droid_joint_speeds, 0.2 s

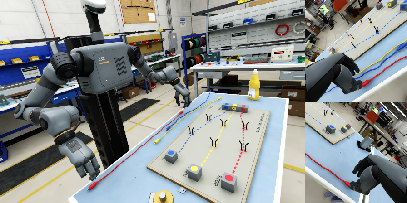R joints -42 38 11 140 32 -62 16, 348 -385 67, -3 1 -100, 100 -3 -3, 23, tips 17 27 123, 25 67 125, 6 68 124, -13 40 66. L joints -19 48 -18 142 18 -77 39, 386 248 66, -14 1 -99, -99 4 14, 25, tips 17 -26 123, 25 -68 124, 6 -67 124, -13 -40 67. Torso joints 619. Base. Camera 829 -554 454, -61 72 -35, 79 59 -16

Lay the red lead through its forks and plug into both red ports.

[-0.14, -0.06, 0.05, -0.07, 0.03, 0.23, -0.15, 0.71, 0.000, 0.000, 0.000, 0.000, 0.000, 0.000, 0.000, 0.000, 0.000, 0.000, 0.000, 0.000, -0.27, -0.02, -0.05, 0.05, -0.28, 0.25, 0.01, 0.71, 0.000, 0.000, 0.000, 0.000, 0.000, 0.000, 0.000, 0.000, 0.000, 0.000, 0.000, 0.000, 0.000, 0.000, 0.000, 0.00]
